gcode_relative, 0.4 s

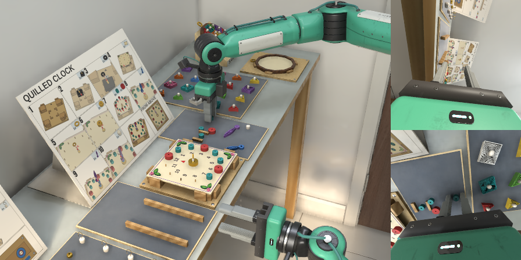R 691 -232 21, 0 0 -100, 0 -100 0, 22. L 476 188 59, 100 1 1, -1 0 100, 44. Base. Camera 207 874 768, 36 -75 -55, -91 -42 -3

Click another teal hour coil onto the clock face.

T1 G91 G1 X-0.1 Y-0.1 Z-0.8 A0.0 B-0.4 C0.0 S0.2
